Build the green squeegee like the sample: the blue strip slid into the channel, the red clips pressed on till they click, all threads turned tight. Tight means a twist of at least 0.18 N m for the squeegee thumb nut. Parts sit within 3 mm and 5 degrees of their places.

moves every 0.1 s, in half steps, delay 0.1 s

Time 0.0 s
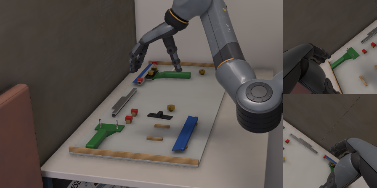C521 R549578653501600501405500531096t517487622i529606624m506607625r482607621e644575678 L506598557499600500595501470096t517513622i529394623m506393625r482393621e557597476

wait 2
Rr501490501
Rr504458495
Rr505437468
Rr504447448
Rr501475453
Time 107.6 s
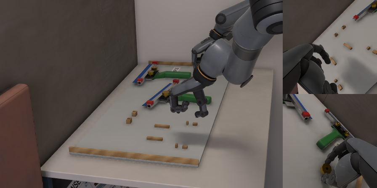C521 R557656718500600500400500502011t517527624i525565625m506543574r487540566e648566679 L526637558500600500588500453030t518485608i527422609m506456575r487460567e561544468

Rt500510498i499490497
Rt501511497i499489497m500500497r500500497
Ri499490497m500500497r500500497
Rt503510497m500500497
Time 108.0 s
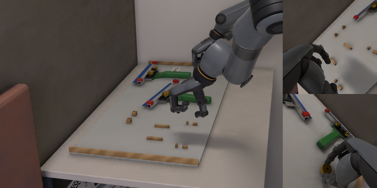C521 R557656718500600500400500502009t516528623i525564625m506544571r487540563e648566679 L526637558500600500588500453030t518485608i527422609m506456575r487460567e561544468

Rt503510498m500500497r500500497
R500496500
R502482499m500500497r500500497
R501464497
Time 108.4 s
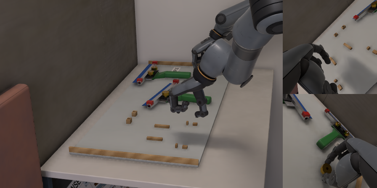C521 R557655718500600500400500502009t516528623i525564625m506544568r487540560e649565679 L526637558500600500588500453030t518485608i527422609m506456575r487460567e561544468

R495446493500502500500
R490440485500506500500m500501498r500501499
R473460460499516498500
R455484434499526498500
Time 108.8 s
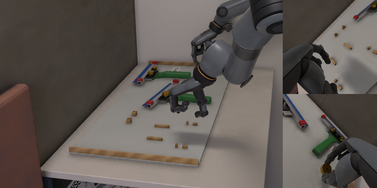C521 R555645715500600500400500506009t516528624i525564625m506544565r487541558e652560678 L526637558500600500588500453030t518485608i527422609m506456575r487460567e561544468

R446496421500530500500m500501499r500501499e483484497
R443498418501530502500
R441498417501532502500
R440500413498534501500
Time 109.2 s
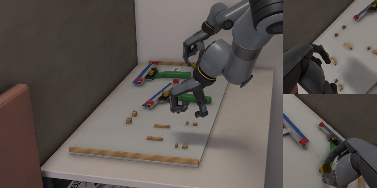C521 R543644698501600501404501527010t516528624i525564625m506545564r487542557e647559678 L526637558500600500588500453030t518485608i527422609m506456575r487460567e561544468

R437500412498536501500
R436500411500536500500
R436500411500534500500
R438498414501534502500e419518478
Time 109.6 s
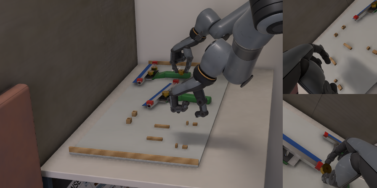C521 R531644681501600500413501549010t517528624i525564625m506545564r487542557e637563677 L526637559500600500588500453030t518485608i527422609m506456575r487460567e561544468

R451504429501528502500
R469512456500518500500
R486514480498510501500
R497508492
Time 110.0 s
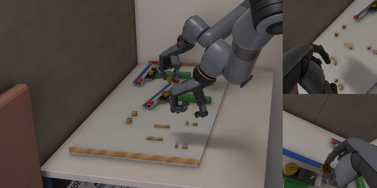C521 R520645665500600500425500566010t517528624i525564625m506545564r487542557e622568672 L526637558500600500588500453030t518485608i527422609m506456575r487460567e561544468

hold
hold
hold
R501498497
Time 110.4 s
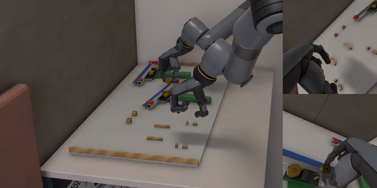C521 R520646665499600500426500567010t517528624i525564625m506545564r487542557e622568672 L526637558500600500588500453030t518485608i527422609m506456575r487460567e561544468

R504498495
R505500494
R506500491
R506500491
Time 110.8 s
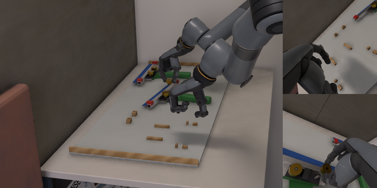C521 R521646663499600500426499567010t517528624i525564625m506545564r487542557e623568672 L526637558500600500588500453030t518485608i527422609m506456575r487460567e561544468

R506498491
R507498493
R507500493
R505502494
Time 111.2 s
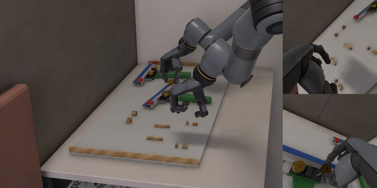C521 R522646662499600500426499567010t517528624i525564625m506545564r487542557e623568672 L526637558500600500588500453030t518485608i527422609m506456575r487460567e561544468

R501506497
R500510500
R500512500
R500510500
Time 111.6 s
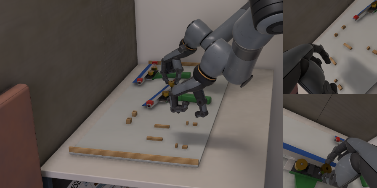C521 R523648661500600500426500567010t517528624i525564625m506545564r487542557e623569672 L526637558500600500588500453030t518485608i527422609m506456575r487460567e561544468

R500510500
R502510499t503511497r500501500
R502510499
R499510498
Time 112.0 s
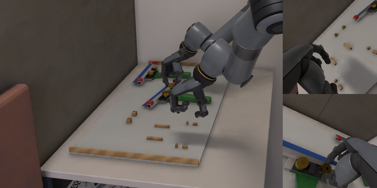C521 R523650661499600500426500567010t517528624i525564625m506545564r486542557e623570672 L526637558500600500588500453030t518485608i527422609m506456575r487460567e561544468

R500512500
R500508500
hold
R500500500
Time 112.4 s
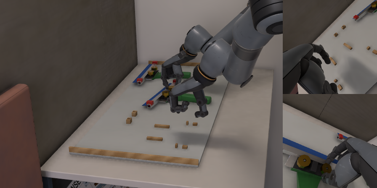C521 R523652661499600500426500567010t517528623i525564625m506545564r486543557e622571672 L526637558500600500588500453030t518485608i527422609m506456575r487460567e561544468

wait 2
Rt501505499i499495499
Rt500499500i500499500
Ri500501500
Rt500499500i500502500
Rt500498500i500502500
Rt500497500i500503500
Rt500492500i501507500m500499504r500499504
Rm500498507r500499505
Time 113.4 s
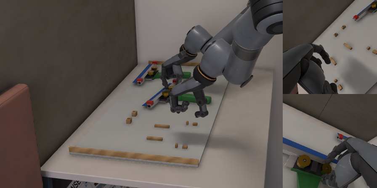C521 R523652661499600500426500567016t517524624i525568625m506545564r486543557e622571672 L526637558500600500588500453030t518485608i527422609m506456575r487460567e561544468

Rt500495500m500498507r500499505
Ri500502500m500500507r500499505
Ri500501500r500499504
Rr500499504
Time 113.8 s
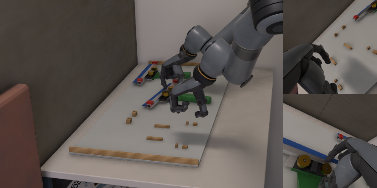C521 R523652661499600500426500567023t517519624i526573625m506544572r487541563e622571672 L526637558500600500588500453030t518485608i527422609m506456575r487460567e561544468

R500490500
R500474500m500500501
R500464500e507478503
R502466499e507480503
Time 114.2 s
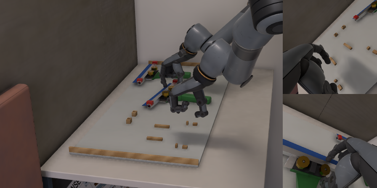C521 R522648661499600500426499567024t517518624i526574625m506544574r487541566e623568672 L526637558500600500588500453030t518485608i527422609m506456575r487460567e561544468

R500476500e503486501
R500490500
hold
hold
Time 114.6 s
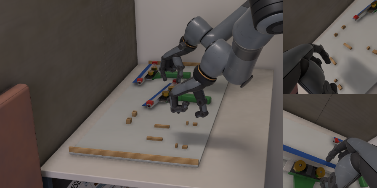C521 R523644661499600500426500567024t517518624i526574625m506544575r487541566e623567673 L526637558500600500588500453030t518485608i527422609m506456575r487460567e561544468

hold
Rt500499500i500502500m500500501
Rt500493501i501510501m500501511
Rt500482501i502519501m500512532
Rt500474499i503527499m500542546
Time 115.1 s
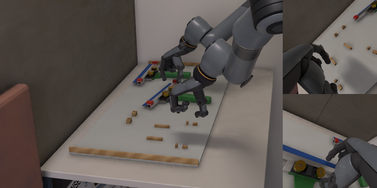C521 R523644661499600500426500567030t517515624i526580626m506544581r487541566e623567673 L526637558500600500588500453030t518485608i527422609m506456575r487460567e561544468

Rt500476497m500556537
Ri501514497m500547519
Rm500529502
Rm500512499
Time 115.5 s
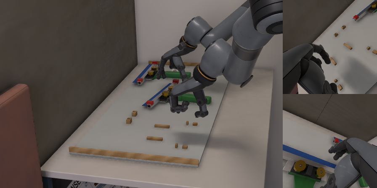C521 R523644661499600500426500567096t517488622i529606624m506601626r487541566e623567673 L526637558500600500588500453030t518485608i527422609m506456575r487460567e561544468

Rm500506499
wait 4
Lt500501502i500499503
Lt499506509i500492511
Lt499515514i501482515
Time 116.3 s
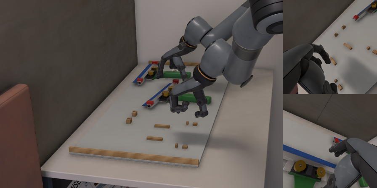C521 R523644661499600500426500567096t517488622i529606623m506607625r487541566e623567673 L526637558500600500588500453031t518486609i527421611m506456575r487460567e561544468

Lt500522512i502477511
Lt500521505i501486504
Li501492499
Lt500506499
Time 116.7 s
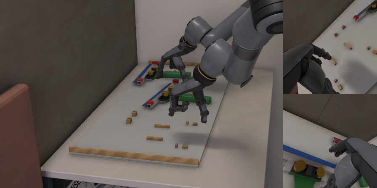C521 R523644661499600500426500567096t517488622i529606623m506607625r487541566e623567673 L526637558500600500588500453063t517507623i529397624m506456575r487460567e561544468

hold
hold
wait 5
R500498500501480502500t500513502i499495501m500494500 L512504531498514508500t500488502i499504501
R500498500499458503500t500518502i499489501m500489500 L524510563496530519500t500483502i499510501
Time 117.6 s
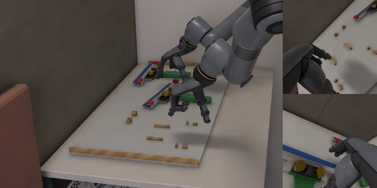C521 R522644661499600500424499565096t517488622i529606623m506607625r487541566e625566673 L526637559499600500587501452069t517512622i529397625m506456575r487460567e560544470

R501500502499444503500t500518502i499488501m500488500 L534514591495542528500t500484501i499510500e463520567
R501500502499436503500t500513500i499488500m500488500 L539516606494550533500t500489500i499508499e461520585
R503500501499434503500t500513500i499488500m500488500 L542518610495552535500t500489500i499506499e465528590
R502498499499436503500t500514500i499488500m500488500 L540518608495552535500t500492500i499510500e471532588
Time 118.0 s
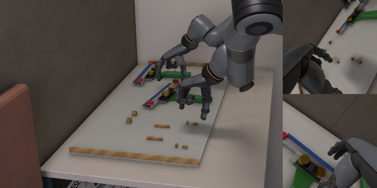C521 R523644661498600500404498527067t517508624i528591625m506592625r487541566e630564675 L533640580477597499565515425044t517494624i528410625m506456575r487460567e552549488

R499496496499442503500t500515500i499488500m500488500e494470495 L538516598495548532500t500493500i499511500e481528581
R498496501499448503500t500511500i499488500m500488500 L535514585497544527500i499510500e489524573
R499498503501450502500t500509500i499488500m500488500 L531512581498540526500i500504500e494522565
R500498500501450502500t500508500i499488500m500488500e493518500 L528514580497540527500i500503500e498522567
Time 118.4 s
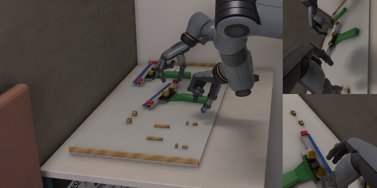C521 R523644661497600498401496484036t517524624i526576625m506577625r487541566e628559674 L541643601456589507530523407030t517486624i526422625m506456575r487460567e549555505

R499498496501450502500t500509500i499488500m500488500 L528514580495540525500t500499500e503520568
R503502498501446502500t500509500i499488500m500488500 L531514588497544527500i500504499e507522570
R502498499499438503500t500500499i500498500m500499500 L534516595497548531500t500495500i499507499m500500497r500500497e511528573
R501498497499442503500t501505498i500496499m500497499r500500499 L531516588496544529500t500499500i500499500m500500501r500500501
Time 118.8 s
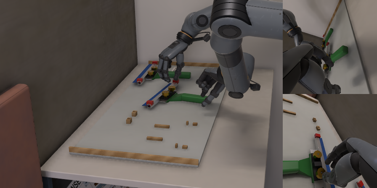C521 R523644661496600497416495447012t517533624i525562625m506563625r487541566e626567674 L547646621442579521494522403028t517485624i526425625m506456574r487460567e550559521

R501500497499454503500t500502500i500496500m500497500r500500501 L525512568496534522500m500500501r500500501
R501498497500470500500t500502501m500495500 L514506539498520511500
R501498497500488500500t500501501m500495500 L505502514501508504500i500499500
Rt500502499i500498499m500498499r500500499
